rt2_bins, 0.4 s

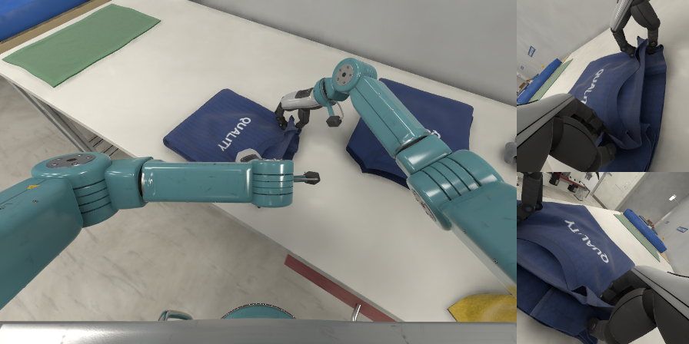R 622 -87 820, 3 5 -100, 46 89 6, 11, tips 17 36 122, 21 61 124, 4 63 124. L 446 16 819, 6 2 -100, -90 -43 -6, 7, tips 16 -40 121, 21 -60 124, 4 -63 124. Base. Head 0 57. Camera 144 0 1330, 54 0 -84, 0 -100 0

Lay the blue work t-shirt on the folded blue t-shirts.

0 129 131 127 128 128 128 255 128 129 128 127 127 127 128 127 128 131 129 128 128 128 128 255 128 125 127 129 131 127 128 130 127 128 128 128 128 128
